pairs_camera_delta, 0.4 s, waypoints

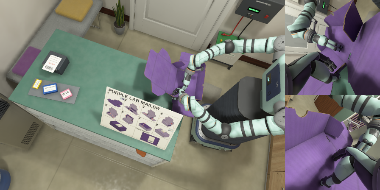R 270 -62 1355, -25 34 91, -25 88 -40, 64, tips 11 1 104, 16 78 105, 3 77 105. L 199 6 1263, -54 22 81, -29 86 -42, 15, tips 13 -25 105, 17 -54 106, 3 -53 105. Base. Camera 2101, 8 -38 -92

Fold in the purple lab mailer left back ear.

R: position x=-1 y=+2 z=+8 rotation rx=+0.4 ry=+0.2 rz=-0.1 grip=-1 thumb thumb_x=+2 thumb_y=+1 thumb_z=+0 index index_x=+1 index_y=-1 index_z=+1 middle middle_x=+0 middle_y=+0 middle_z=+0 | L: position x=+1 y=-6 z=+2 rotation rx=-0.9 ry=+4.0 rz=-1.7 grip=-15 thumb thumb_x=+0 thumb_y=-8 thumb_z=+0 index index_x=+0 index_y=+11 index_z=+0 middle middle_x=+0 middle_y=+8 middle_z=+0 | base forward=+0 left=+0 turn_left=+0.0
